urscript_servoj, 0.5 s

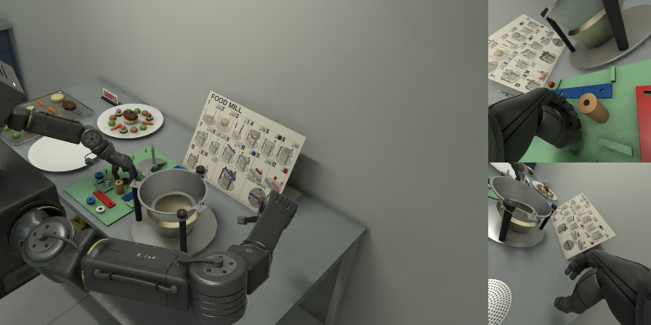R joints 112 71 -123 96 -68 42 153, 533 -339 211, 0 0 -100, 76 65 0, 40, tips 13 14 105, 20 66 105, 5 66 105, -8 34 55, -18 33 50. L joints 67 58 -98 84 101 -27 -31, 539 278 24, 0 0 -100, -71 71 0, 21, tips 13 -22 104, 20 -54 106, 5 -57 105, -8 -34 53, -18 -33 48. Torso joints 840. Base. Camera -152 -809 1063, 62 50 -60, 66 -75 5
servoj([1.9544, 1.2386, -2.1528, 1.6742, -1.1859, 0.7382, 2.6772]) # right
rq_move(130) # right
set_thumb([0.013, 0.014, 0.105]) # right
set_index([0.020, 0.066, 0.105]) # right
set_middle([0.005, 0.066, 0.105]) # right
set_ring([-0.008, 0.034, 0.055]) # right
set_little([-0.018, 0.033, 0.050]) # right
servoj([1.1705, 1.0100, -1.7074, 1.4603, 1.7606, -0.4780, -0.5472]) # left
rq_move(190) # left
set_thumb([0.013, -0.022, 0.104]) # left
set_index([0.020, -0.054, 0.106]) # left
set_middle([0.005, -0.057, 0.105]) # left
set_ring([-0.008, -0.034, 0.053]) # left
set_little([-0.018, -0.033, 0.048]) # left
set_torso([0.840])
set_base([0.000, 0.000, 0.0000])

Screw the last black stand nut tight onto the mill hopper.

servoj([1.9524, 1.2393, -2.1534, 1.6744, -1.1859, 0.7357, 2.6757]) # right
set_thumb([0.013, 0.013, 0.105]) # right
set_middle([0.005, 0.066, 0.106]) # right
servoj([1.3400, 1.0994, -1.7586, 1.6858, 1.5138, -0.5476, -0.1542]) # left
rq_move(236) # left
set_thumb([0.014, -0.030, 0.102]) # left
set_index([0.020, -0.049, 0.104]) # left
set_middle([0.005, -0.053, 0.104]) # left
set_ring([-0.008, -0.034, 0.050]) # left
set_little([-0.017, -0.034, 0.046]) # left
set_torso([0.841])
set_base([0.000, 0.000, -0.0002])
